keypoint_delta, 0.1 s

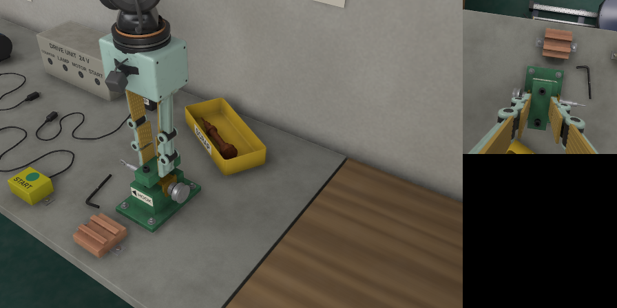R -137 564 691, 0 100 0, -81 0 58, 35. Camera 1482, 1 62 78, 100 -1 0

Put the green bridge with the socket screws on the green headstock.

R500498500495500504504500497
